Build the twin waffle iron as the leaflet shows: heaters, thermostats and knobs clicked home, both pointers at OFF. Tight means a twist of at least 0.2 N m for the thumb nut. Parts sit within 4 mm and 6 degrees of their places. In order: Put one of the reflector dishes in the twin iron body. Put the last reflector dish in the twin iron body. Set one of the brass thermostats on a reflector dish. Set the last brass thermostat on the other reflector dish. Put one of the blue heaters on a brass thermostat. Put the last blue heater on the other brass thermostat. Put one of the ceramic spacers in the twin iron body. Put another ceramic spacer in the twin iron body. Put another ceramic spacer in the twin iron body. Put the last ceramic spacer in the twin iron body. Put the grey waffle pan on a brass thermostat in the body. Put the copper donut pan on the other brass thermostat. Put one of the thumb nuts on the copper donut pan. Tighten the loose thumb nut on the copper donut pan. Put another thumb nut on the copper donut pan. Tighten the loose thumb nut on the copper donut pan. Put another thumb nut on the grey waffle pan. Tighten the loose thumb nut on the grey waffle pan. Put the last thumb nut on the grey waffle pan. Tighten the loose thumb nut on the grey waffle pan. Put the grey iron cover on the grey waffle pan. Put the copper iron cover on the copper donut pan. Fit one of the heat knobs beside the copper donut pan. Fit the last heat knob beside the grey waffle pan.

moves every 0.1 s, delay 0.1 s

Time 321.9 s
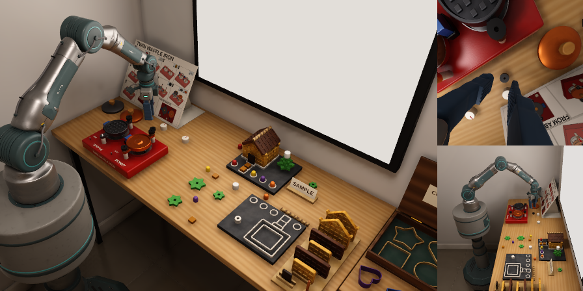C540 R430773622499600499491501600033e394648558

R501517499500485500500
R500508499500492499500
R500502499
R500498498501500500500
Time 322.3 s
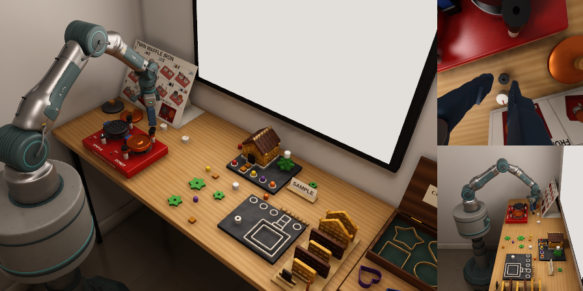C540 R430778622500600499476501597033e395650560

hold
hold
R499499499
hold
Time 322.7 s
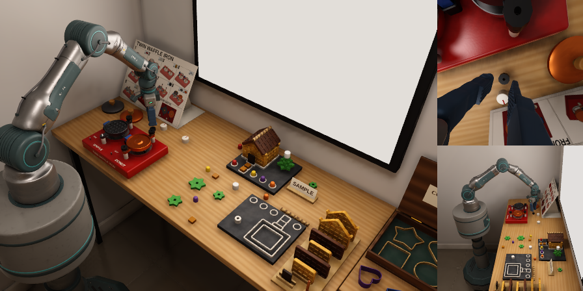C540 R430778622500600500477500597033e395650560

hold
hold
R499499499
hold
hold
